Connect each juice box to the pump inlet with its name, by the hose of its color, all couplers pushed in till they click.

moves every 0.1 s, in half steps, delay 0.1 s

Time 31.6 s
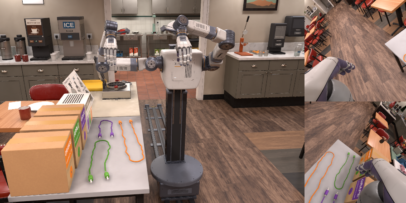C519 R444574633500600500509500400096t515488623i521606624m504606625r487607622l472604602e414591698 L539569600500600500491500600096t515512623i521394624m504394625r487393622l472396602e614545648

hold
Rm500498500
Ri498500500m500481499r500489501l500498501
Ri496500500m500456485r500458494l502476507
Ri495500500m502444462r502436467l506446496
Rm502457456r503448447l507438468
Ri498500500m502481468r502476454l504461454
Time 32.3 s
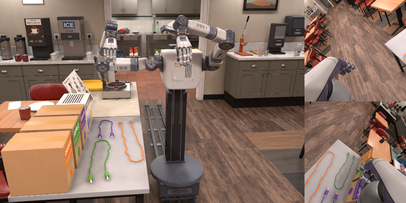C519 R444574633500600500509500400077t515488623i517605624m505554601r488551604l476565606e414591698 L539569600500600500491500600096t515512623i521394624m504394625r487393622l472396602e614545648

Rm501495486r501496475l502487462
Rm500499493r500500493l500501484
Rt500501500i499499500m500500495r500500496l501500495
R500500510500494498500t500511501i499489501l501500497
R499502527501486496500t500512501r500500499
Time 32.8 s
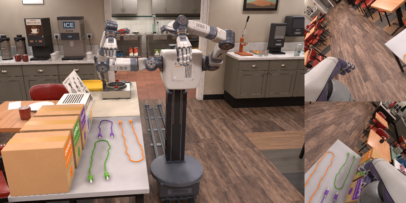C519 R444574633500600500509500400070t515489623i515604624m506544575r490540567l479539561e414591698 L539569600500600500491500600096t515512623i521394624m504394625r487393622l472396602e614545648

R499510537501478494500t500515501i500485501l500500499
R499524537502472491500t500513500i500487500e503552493
R498540531504468489500t500513500i500487500e503556505
R498560519504464489500t500513500i500488500e506564511
R498572511504462491500t500512500i500488500e510572508
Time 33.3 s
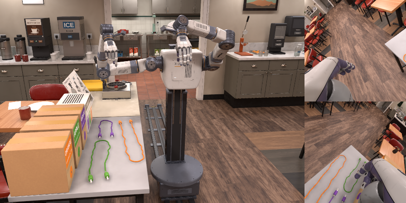C519 R444580641507600502531500405038t515510624i515582625m506544574r490540566l479539560e414602697 L539569600500600500491500600096t515512623i521394624m504394625r487393622l472396602e614545648

R497576507506462491500t500503500i501496500e512570508
R499578506506464491500t501517497i502483497m500500498r500501498l500500498e513562514
R499578504506464491500t500502500i500498500m501500500r500501500l501500500e512552520
R499578504506464491500t500502500m500500501e509536533
R499578504508462490500m500500501r500500501l500500501e506526538
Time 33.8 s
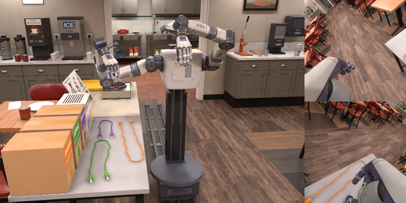C519 R444600643513599510561500421017t516524624i516568625m507544573r490541565l479539559e417619700 L539569600500600500491500600096t515512623i521394624m504394625r487393622l472396602e614545648

R499578506508462490500e502512540
R499578504509464492500e500500539
R501578504509464494500e497488535
R501578504509464494500e494478530
R501578504509464494500e493478518
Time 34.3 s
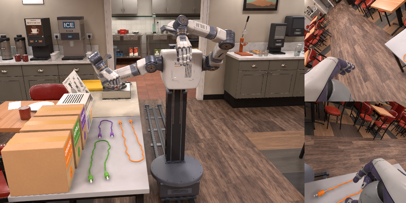C519 R444621645515596523583500445022t515521624i515572625m506544574r490541566l478539560e418621710 L539569600500600500491500600096t515512623i521394624m504394625r487393622l472396602e614545648

R501578504509464494500e491470508
R501578504509464496500e491470498
R501578506512462498500e491470487
R501578506512462498500e492468479
R501578504510464498500
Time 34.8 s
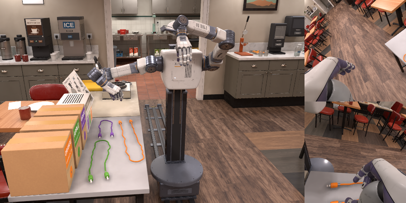C519 R444641647509593536597500475022t515521624i515572625m506544574r490541566l478539560e416614711 L539569600500600500491500600096t515512623i521394624m504394625r487393622l472396602e614545648

R503578504510464498500
R503578504510464498500
R503578504510462500500
R503580505511462502500
R501578504509470502500
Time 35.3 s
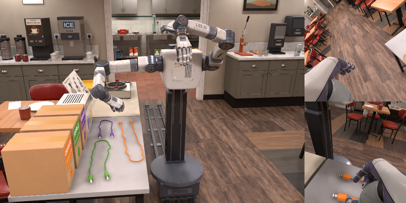C519 R444661648496588547600500508022t515521624i515572625m506544574r490541566l478539560e414599699 L539569600500600500491500600096t515512623i521394624m504394625r487393622l472396602e614545648

R500572502504482501500
R500554502502490500500
R500526502
R500506500
hold
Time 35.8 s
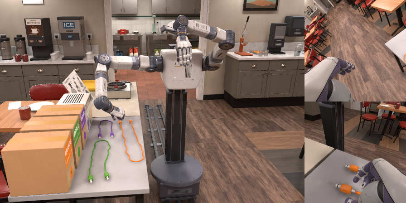C519 R444674649490586549598500521022t515521624i515572625m506544574r490541566l478539560e419585680 L539569600500600500491500600096t515512623i521394624m504394625r487393622l472396602e614545648

hold
R506508511
R511518522
R511528524498500500500
R507532515
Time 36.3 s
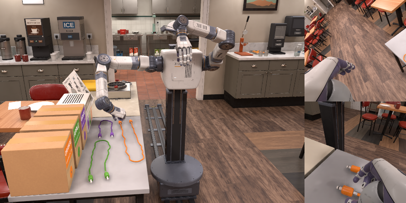C519 R445677652490587549598500521022t515521624i515572625m506544574r490541566l478539560e418586681 L539569600500600500491500600096t515512623i521394624m504394625r487393622l472396602e614545648

R504532507
R502528502
R500518498
hold
hold
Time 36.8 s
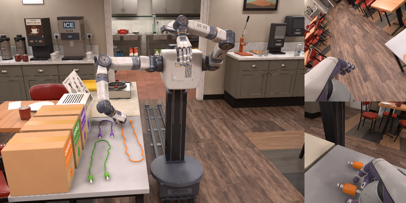C519 R446683653489587549598500521022t515521624i515572625m506544574r490541566l478539560e419587678 L539569600500600500491500600096t515512623i521394624m504394625r487393622l472396602e614545648

hold
hold
Rt500505500i500495500
hold
R500500502
Rt500504500i500495500
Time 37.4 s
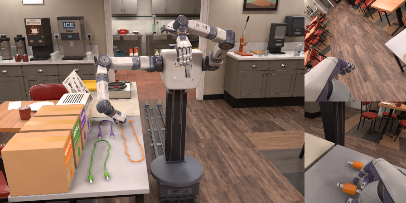C519 R446683653489587548598500521017t515524624i515569625m506544574r490541566l478539560e419587678 L539569600500600500491500600096t515512623i521394624m504394625r487393622l472396602e614545648

Ri500495500
Rt500503500i500495500
Rt500503500i500495500
Rt499504500i500495500
Ri500499500
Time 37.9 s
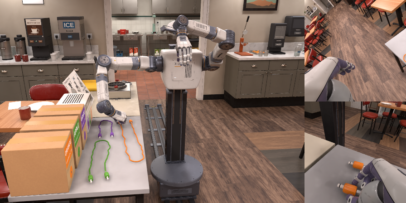C519 R446683654489587548598500521010t515529624i515563626m506544574r490541566l478539560e419587679 L539569600500600500491500600096t515512623i521394624m504394625r487393622l472396602e614545648

Rt500504499i501495498
Rt501511497i502488496m500500497r500500497l501501498
Rt502518494i503481493
Rt502519494i503481493m500500497r500500497l501501497
Rt502520493i503481493m500500497r500500497
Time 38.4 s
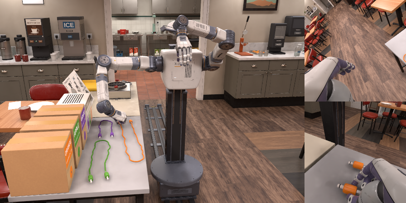C519 R446683654489587548598500521007t515530624i516560625m506544572r490541564l479540558e419587679 L539569600500600500491500600096t515512623i521394624m504394625r487393622l472396602e614545648

Rm500500497r500500497l500500498
Rm500500497r500500497l500500498
Rt502519494m500500497r500500497l500500498
hold
R498488500500498500500m500500497r500501497l500501498
R494464501500496500500
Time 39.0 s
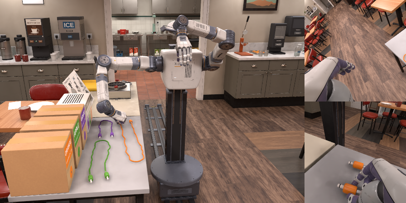C519 R446683654489587548598500521007t515531624i516561625m506544567r490541559l479540554e419587679 L539569600500600500491500600096t515512623i521394624m504394625r487393622l472396602e614545648

R480452510500488502500m500500497l500501498
R459458520499474504500
R445470529499464506500m500501498r500501499l500501498
R443476530499460506500
R448482527498460509500
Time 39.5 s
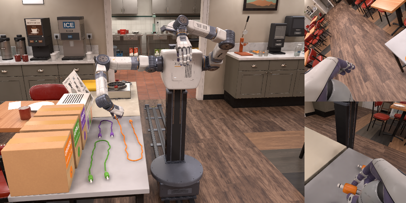C519 R438674657480587545593503536007t515531624i516560625m507544564r490542557l478541552e416589689 L539569600500600500491500600096t515512623i521394624m504394625r487393622l472396602e614545648

R460488522498460509500
R469494518497460507500
R476496515497460507500
R482498514497460507500e500528522
R484498513495458507500e500516520
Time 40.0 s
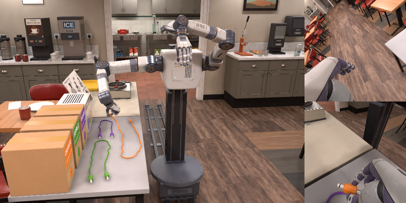C519 R428671661461587531575509566007t515531624i516560625m507545563r490542556l478542551e414602700 L539569600500600500491500600096t515512623i521394624m504394625r487393622l472396602e614545648

R484500513495460505500
R482500514495460503500
R482500512495460503500e503526536
R482500514495460503500e502510532
R482500514495460503500e501502536
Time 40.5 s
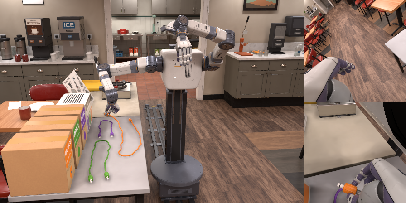C519 R423671664450586511546516587007t515531624i516560625m507545563r490542556l478542551e414608708 L539569600500600500491500600096t515512623i521394624m504394625r487393622l472396602e614545648

R482500514493460504500e504506542
R482500512493460504500e507512545
R482500512494462501500
R478502513494462501500
R470504512492462502500
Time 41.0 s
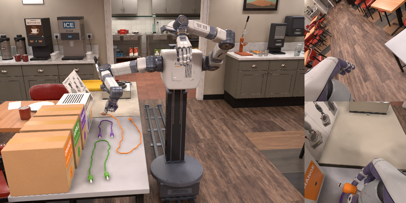C519 R418671666449585487513522597007t516531624i516560625m507545563r490542556l478542551e416610720 L539569600500600500491500600096t515512623i521394624m504394625r487393622l472396602e614545648

R461508508494468501500
R452512504496482501500e513512536
R457512498e509514523
R477508498500498500500e506512507
R494502499
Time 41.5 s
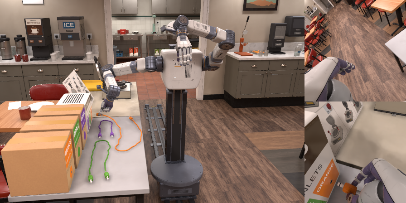C519 R408673667452584473492526596007t516531624i516560625m507545563r490542556l478542551e419613732 L539569600500600500491500600096t515512623i521394624m504394625r487393622l472396602e614545648

hold
hold
hold
hold
hold
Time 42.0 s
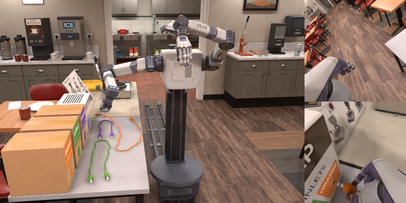C519 R407673667453584473491526596007t516531624i516560625m507545563r490542556l478542551e419614732 L539569600500600500491500600096t515512623i521394624m504394625r487393622l472396602e614545648

hold
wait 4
R498502500500496500500
R495504503498494502500
R491504504498494502500
R486502503
